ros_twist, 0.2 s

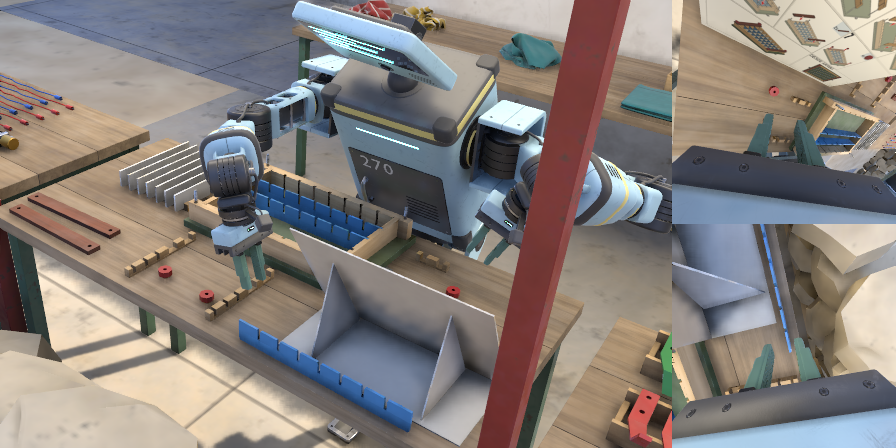R 650 13 148, 0 26 -97, 100 -1 0, 29. L 369 348 208, 0 -43 -90, 19 -88 43, 30. Base. Camera 1519 771 960, -72 -48 -51, -58 81 5

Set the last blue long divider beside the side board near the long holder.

right_twist: {linear: {x: 0.000, y: 0.000, z: -0.153}, angular: {x: 0.00, y: 0.00, z: 0.00}}
right_gripper: {position: 0.029}
left_twist: {linear: {x: 0.000, y: 0.000, z: 0.000}, angular: {x: 0.00, y: 0.00, z: 0.00}}
left_gripper: {position: 0.030}
cmd_vel: {linear: {x: 0.000, y: 0.000}, angular: {z: 0.00}}
